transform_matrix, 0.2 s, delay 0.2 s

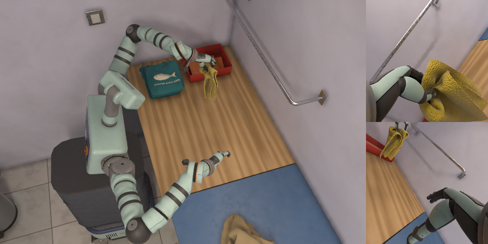R 534 -283 1042, 30 17 -94, 82 46 34, 81, tips 12 -10 103, 18 89 104, 3 89 106. L 616 194 1109, 31 5 -95, -95 9 -30, 9, tips 16 -31 104, 18 -52 104, 3 -52 105. Base. Camera 249 -884 2265, 12 56 -82, 98 -22 0
right matrix: -0.489 0.819 0.299 0.534 0.872 0.459 0.169 -0.283 0.001 0.344 -0.939 1.042; gripper: 0.081; thumb: 0.012 -0.010 0.103; index: 0.018 0.089 0.104; middle: 0.003 0.089 0.106
left matrix: -0.072 -0.949 0.308 0.616 -0.995 0.092 0.050 0.194 -0.076 -0.303 -0.950 1.109; gripper: 0.009; thumb: 0.016 -0.031 0.104; index: 0.018 -0.052 0.104; middle: 0.003 -0.052 0.105
base: 0.000 0.000 0.000

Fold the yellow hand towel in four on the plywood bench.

right matrix: -0.489 0.819 0.300 0.534 0.872 0.459 0.171 -0.283 0.002 0.345 -0.939 1.043; thumb: 0.013 -0.010 0.104; index: 0.018 0.088 0.104; middle: 0.003 0.089 0.105
left matrix: -0.074 -0.963 0.260 0.582 -0.992 0.098 0.080 0.133 -0.103 -0.252 -0.962 1.101; gripper: 0.000; thumb: 0.016 -0.053 0.094; index: 0.017 -0.038 0.099; middle: 0.004 -0.045 0.102
